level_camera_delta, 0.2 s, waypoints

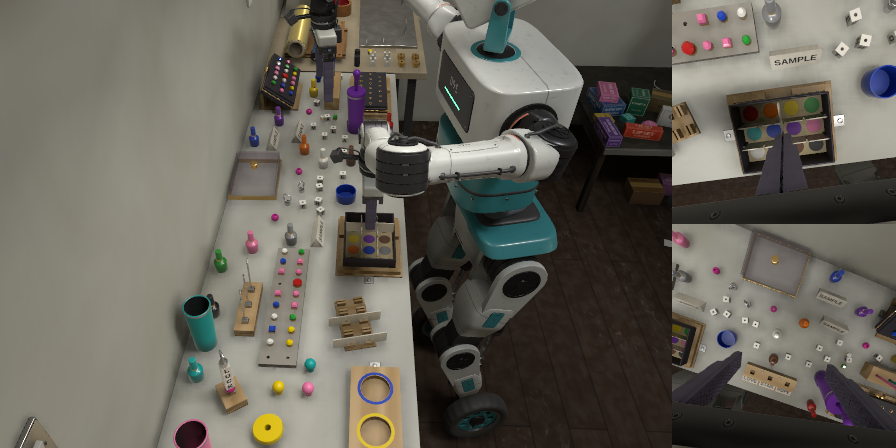R -32 768 1372, 0 100 0, -17 0 99, 128. L 83 946 1008, 0 100 0, 4 0 100, 1. Base. Camera 1029, 0 69 73, 100 0 0

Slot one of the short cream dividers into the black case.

R500500500 L500502500500500500499
